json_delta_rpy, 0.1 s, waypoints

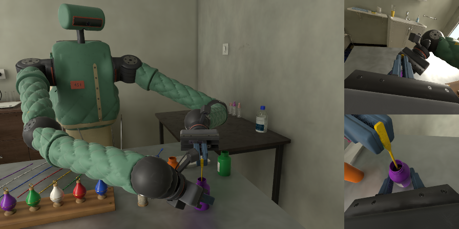R 972 222 830, -29 75 -59, 93 36 0, 42. L 965 223 933, 88 -41 -22, -42 -91 0, 6. Camera 1484 -68 1208, -90 37 -25, 38 92 -2

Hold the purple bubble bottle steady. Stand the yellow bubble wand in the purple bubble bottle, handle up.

{"right": {"position": {"x": 0.5, "y": 0.9, "z": 0.0}, "rotation": {"roll": 0.7, "pitch": 0.3, "yaw": -0.1}, "grip": 0.33}, "left": {"position": {"x": -2.3, "y": 1.8, "z": -20.2}, "rotation": {"roll": -0.4, "pitch": -0.1, "yaw": 0.1}, "grip": 0.00}}
